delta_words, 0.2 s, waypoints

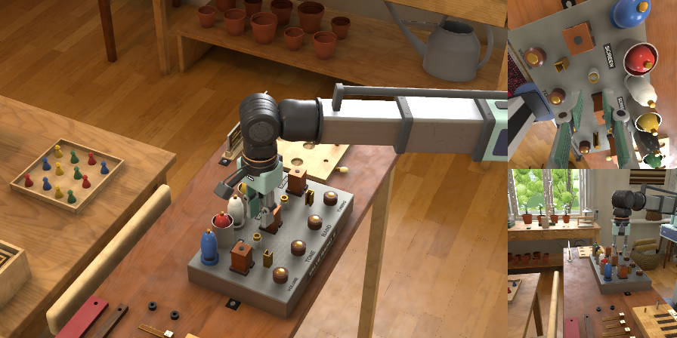R 0 1069 1110, 0 100 0, -74 0 68, 25. Base. Camera 1204, -1 65 76, 100 1 0

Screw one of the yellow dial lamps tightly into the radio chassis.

R right 1 away 1 tipaway 0 B500398501
